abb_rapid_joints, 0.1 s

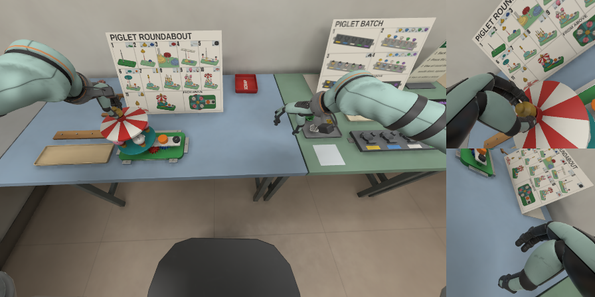R joints 61 73 -48 114 96 -65 27, 513 -196 122, 0 0 -100, 70 71 0, 51, tips 13 8 105, 20 71 105, 5 71 106. L joints 62 87 -42 124 91 -96 99, 503 318 191, -1 0 -100, -96 -27 1, 20, tips 13 -24 104, 20 -57 105, 5 -57 105. Torso joints 192. Base. Head 1 46. Camera 170 2 517, 54 1 -84, 2 -100 0
T_ROB_R: MoveAbsJ [60.9,72.6,-47.7,113.8,96.2,-65.0,26.5], vmax, fine, tool0;
T_ROB_R: g_MoveTo 50.5;
T_ROB_R: Set_thumb [12.9,7.9,104.6];
T_ROB_R: Set_index [20.3,70.7,105.3];
T_ROB_R: Set_middle [5.4,71.2,105.7];
T_ROB_L: MoveAbsJ [62.3,87.3,-42.0,123.5,91.4,-95.6,99.3], vmax, fine, tool0;
T_ROB_L: g_MoveTo 20.0;
T_ROB_L: Set_thumb [13.5,-24.3,104.0];
T_ROB_L: Set_index [20.3,-56.5,105.1];
T_ROB_L: Set_middle [5.0,-57.2,104.8];
Set_torso [191.9];
Set_base [0.0,0.0,0.0];
Set_head [1.0,46.0];

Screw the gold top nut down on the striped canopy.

T_ROB_R: MoveAbsJ [60.9,72.5,-47.7,113.7,96.2,-65.0,26.5], vmax, fine, tool0;
T_ROB_R: g_MoveTo 50.4;
T_ROB_R: Set_thumb [12.3,7.6,104.6];
T_ROB_R: Set_index [20.3,70.3,105.3];
T_ROB_R: Set_middle [5.3,71.4,105.7];
T_ROB_L: MoveAbsJ [52.6,92.2,-34.2,119.3,96.2,-71.3,56.0], vmax, fine, tool0;
T_ROB_L: g_MoveTo 5.2;
T_ROB_L: Set_thumb [13.4,-33.8,100.9];
T_ROB_L: Set_index [19.3,-50.4,103.1];
T_ROB_L: Set_middle [4.9,-51.8,102.8];
Set_base [0.0,-0.1,0.0];
